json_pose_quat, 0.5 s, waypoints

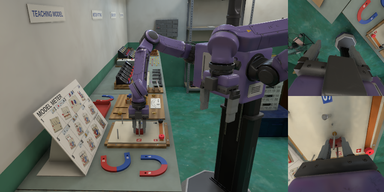R 526 -87 35, 0 1 -100, -85 53 0, 36. L 464 316 277, 0 0 -100, 0 -100 0, 94. Base. Camera 947 730 558, -45 -82 -35, -87 49 -2
{"right": {"position": [0.526, -0.087, 0.035], "rotation": [0.003, -0.487, 0.874, 0.002], "gripper": 0.036}, "left": {"position": [0.464, 0.316, 0.277], "rotation": [0.000, 1.000, 0.000, 0.000], "gripper": 0.094}, "base": [0.000, 0.000, 0.000]}

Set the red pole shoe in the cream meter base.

{"right": {"position": [0.527, -0.087, 0.033], "rotation": [-0.001, -0.487, 0.874, 0.000], "gripper": 0.046}, "left": {"position": [0.464, 0.315, 0.277]}}
